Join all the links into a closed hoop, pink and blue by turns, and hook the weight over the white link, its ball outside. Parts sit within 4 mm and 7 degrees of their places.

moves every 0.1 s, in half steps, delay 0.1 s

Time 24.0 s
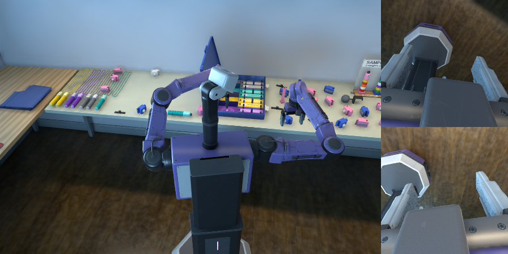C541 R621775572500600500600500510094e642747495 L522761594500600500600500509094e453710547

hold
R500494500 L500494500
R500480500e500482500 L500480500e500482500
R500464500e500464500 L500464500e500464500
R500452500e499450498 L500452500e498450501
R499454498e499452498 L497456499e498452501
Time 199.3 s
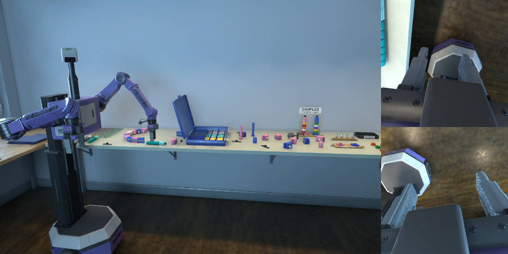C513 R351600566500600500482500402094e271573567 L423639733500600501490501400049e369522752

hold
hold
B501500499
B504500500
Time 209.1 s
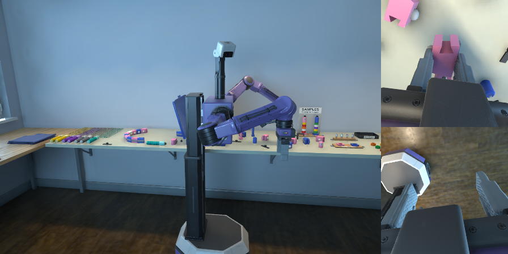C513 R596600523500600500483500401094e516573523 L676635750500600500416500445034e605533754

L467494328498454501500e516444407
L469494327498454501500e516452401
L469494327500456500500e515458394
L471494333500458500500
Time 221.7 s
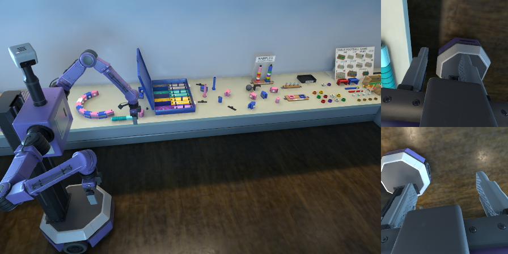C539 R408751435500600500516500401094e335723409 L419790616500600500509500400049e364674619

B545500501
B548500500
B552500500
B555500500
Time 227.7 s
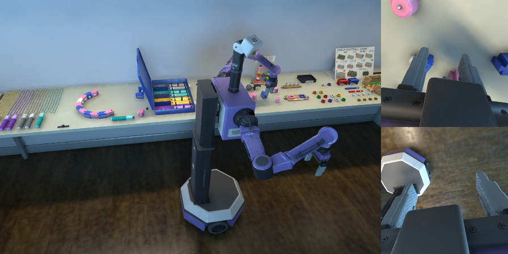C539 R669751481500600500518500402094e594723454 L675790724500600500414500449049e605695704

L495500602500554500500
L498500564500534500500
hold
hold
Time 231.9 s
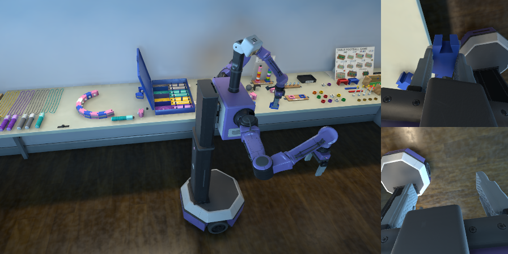C539 R669751481500600500518500402094e594723454 L675784671500600500479500402034e613672673

B498500500
B494500500
B488500500
B483500500
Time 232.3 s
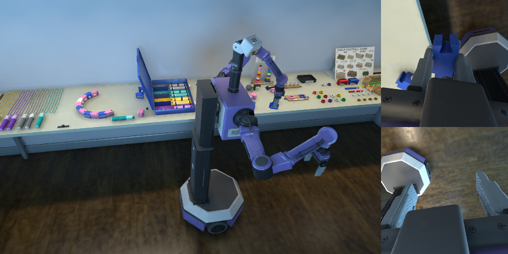C539 R667751480500600500518500402094e591723453 L673784671500600500479500402034e611672673

B479500500
B474500500
B470500500
B465500499
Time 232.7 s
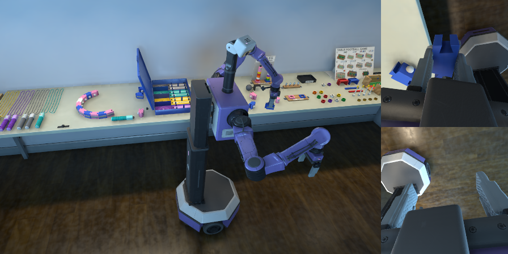C539 R656751478500600500518500402094e581723451 L663784669500600500479500402034e601672671

B461500499
B457500499
B453500500
B449500500
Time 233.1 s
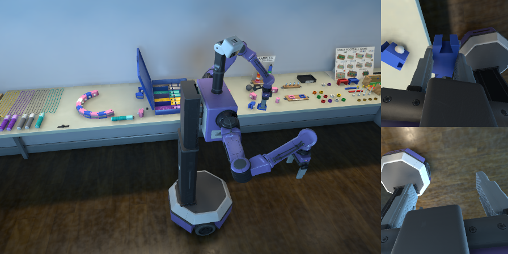C539 R638751475500600500517500402094e563723448 L645784665500600500479500402034e583672668

B445500500
B442500499
B439500499
B436500499
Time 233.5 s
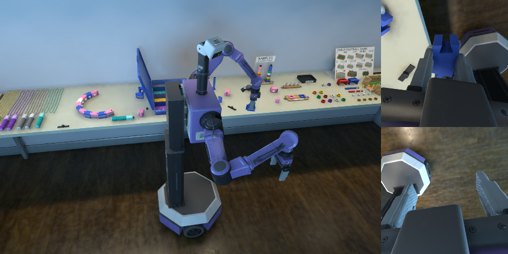C539 R614751471500600500517500402094e539723444 L621784661500600500479500402034e560672664

B433500499
B431500499
B429500500
B427500500
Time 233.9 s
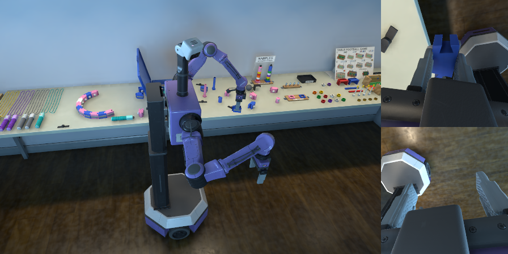C539 R586751465500600500517500401094e511723439 L593784656500600500479500402034e531672659

B426500499
B424500499
B423500499
B423500499
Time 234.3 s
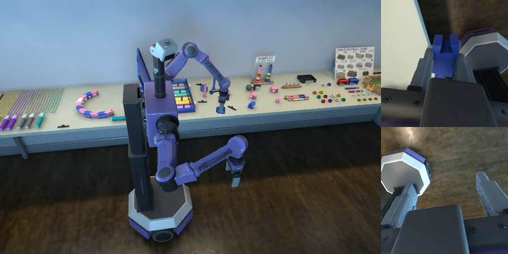C539 R554751460500600500517500401094e479723433 L562784650500600500479500402034e500672653

B423500499
B422500500
B422500500
B423500499
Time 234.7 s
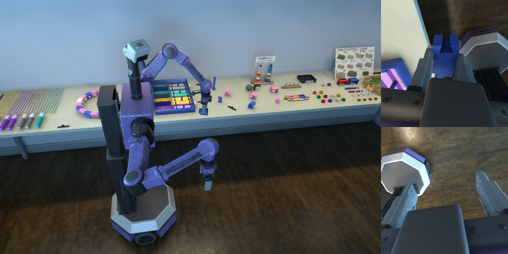C539 R521751454500600500517500401094e446723428 L529784644500600500479500402034e468672647

B424500499
B425500499
B427500499
B429500499
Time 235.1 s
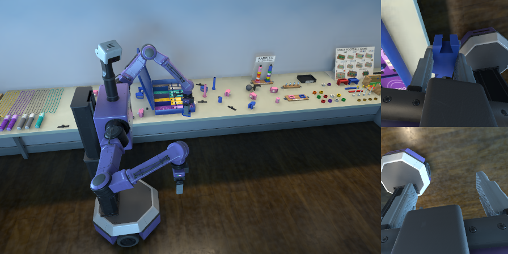C539 R490751449500600500517500401094e415723422 L498784639500600500478500402034e437672642

B430500500
B432500500
B435500499
B439500499
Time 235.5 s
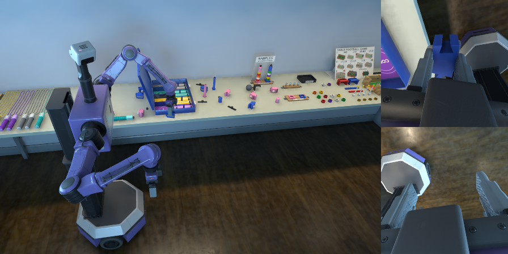C539 R461751444500600500516500401094e386723418 L470784634501600500478500402034e408672637

B442500499
B445500500
B448500500
B451500500
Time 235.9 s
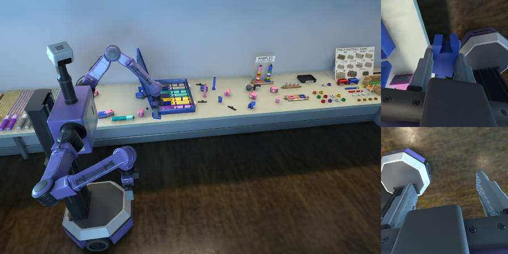C539 R438751440500600500516500401094e363723414 L447784630500600500478500402034e385672633

B455500499
B460500499
B465500500
B469500500
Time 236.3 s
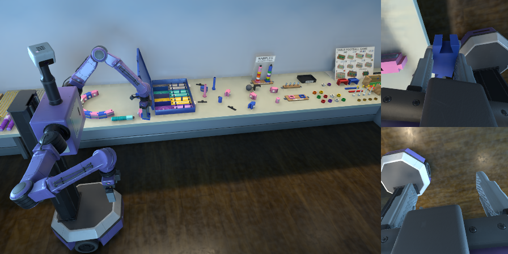C539 R420751437500600500516500401094e345723411 L430784627501600500478500402034e368672630

B473500500
B477500500
B482500500
B487500500
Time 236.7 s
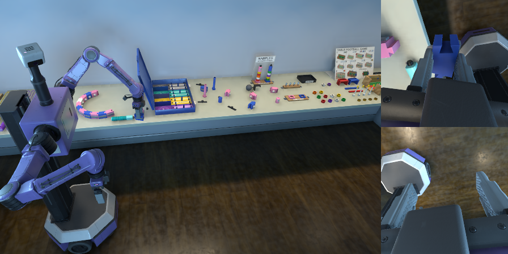C539 R410751435500600500516500401094e335723409 L420783625501600500478500402034e358672629

B492500500
hold
hold
hold
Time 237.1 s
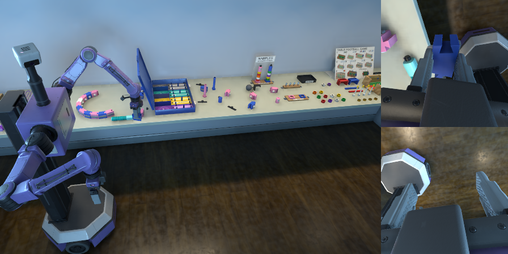C539 R408751435500600500516500401094e333723409 L418784625500600500478500402034e356672628

L477500521500486500500
L451500541500470500500
L418498570500450500500
L397500589500438500500
